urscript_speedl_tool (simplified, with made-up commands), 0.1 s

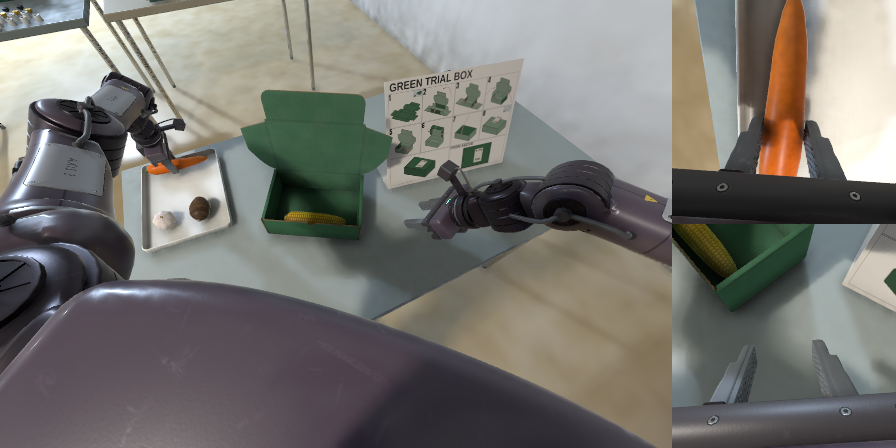R 190 492 306, -37 82 43, 66 -10 75, 50. L -528 604 567, -10 98 14, 36 17 -92, 36. Base. Camera 1439, 0 87 50, 100 0 0

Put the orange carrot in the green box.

right: speedl(in_tool([0.000, 0.000, 0.000, 0.00, 0.00, 0.00]), a=5)
right: rq_move(139)
left: speedl(in_tool([0.042, 0.026, -0.192, 0.00, 0.00, 0.00]), a=5)
left: rq_move(183)
set_base([0.000, 0.000, 0.00])
